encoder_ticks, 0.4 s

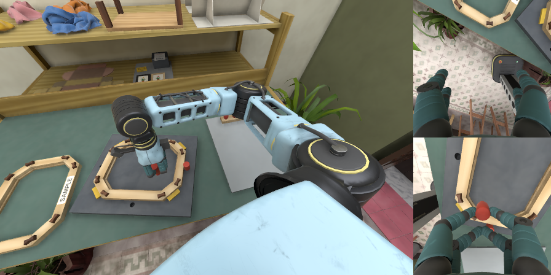R joints 74 32 -75 117 80 -102 106, 381 -65 996, 0 0 -100, 91 -41 0, 18, tips 19 -15 130, 19 18 131, -19 5 127, -19 -5 127. L joints 101 95 -80 126 -79 107 -58, 333 383 1102, 0 0 -100, 0 -100 0, 112, tips 19 66 131, 19 -66 131, -19 -66 131, -19 66 131. Torso joints 735. Base. Head -39 52. Camera 112 -46 1428, 48 -39 -79, -62 -78 0
2886,2409,1195,3374,2960,889,3254,18,19,-15,130,19,18,131,-19,5,127,-19,-5,127,3193,3133,1137,3480,1154,3267,1389,112,19,66,131,19,-66,131,-19,-66,131,-19,66,131,735,0,0,2048,1609,2636

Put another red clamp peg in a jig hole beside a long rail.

2925,2178,1108,3218,2940,944,3343,3,19,6,120,19,-17,112,-19,-16,114,-19,15,114,3194,3133,1138,3480,1156,3268,1390,112,19,66,131,19,-66,131,-19,-66,131,-19,66,131,735,0,0,2048,1609,2636
